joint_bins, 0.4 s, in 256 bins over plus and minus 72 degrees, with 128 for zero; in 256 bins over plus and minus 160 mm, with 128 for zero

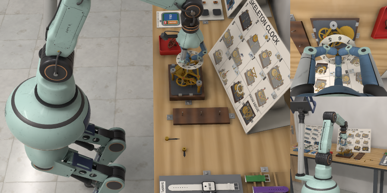R joints -1 7 98 0 64 -58, 441 8 117, 0 1 -100, 52 85 0, 8, tips 0 -12 132, 7 4 132, -14 7 133. Torso joints 148. Base. Camera 302 -1231 1315, -2 66 -75, 100 -2 -4

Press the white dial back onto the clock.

131 127 130 129 127 125 0 128 126 130 131 130 131 126 130 131 128 128 128 128
